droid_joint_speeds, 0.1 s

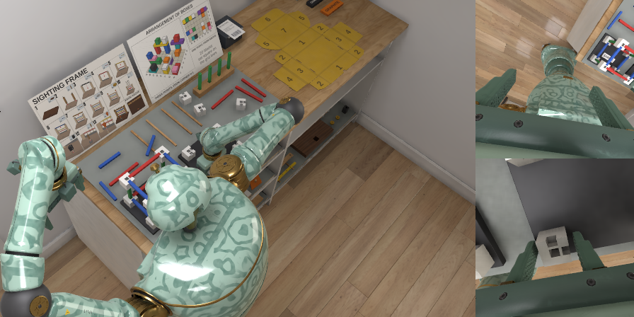R joints 73 106 -107 138 83 -70 73, 203 -422 49, 0 0 -100, -27 -96 0, 54. L joints 153 27 -97 88 -94 144 -169, 326 123 556, 0 0 -100, 0 -100 0, 110. Torso joints 376. Base. Camera -213 462 1612, 19 -53 -83, -89 -45 9

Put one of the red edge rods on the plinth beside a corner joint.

[0.01, 0.19, 0.24, 0.14, 0.28, -0.21, -0.07, 0.51, 0.00, 0.00, 0.00, 0.00, 0.00, 0.00, 0.00, 0.00, 0.000, 0.000, 0.000, 0.00]
